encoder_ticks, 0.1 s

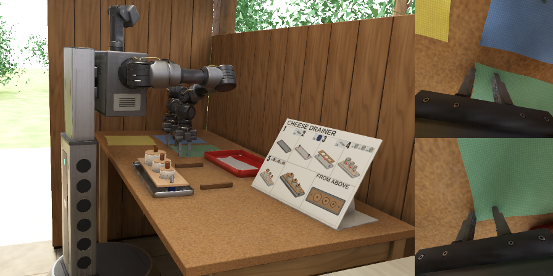R joints 92 8 -117 122 -66 -13 -62, 367 -93 13, 0 0 -100, 99 -13 0, 33. L joints 94 14 -120 118 -63 -10 94, 403 124 13, 0 0 -100, 99 -13 0, 33. Torso joints 714. Base. Camera -469 -1709 458, 50 84 -19, 86 -50 6
3093,2142,714,3441,1297,1905,1347,33,3115,2208,687,3396,1333,1936,3113,33,714,0,0,2048

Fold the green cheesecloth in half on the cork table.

3089,2142,711,3436,1299,1903,1343,30,3111,2208,686,3392,1335,1934,3109,33,714,0,0,2048
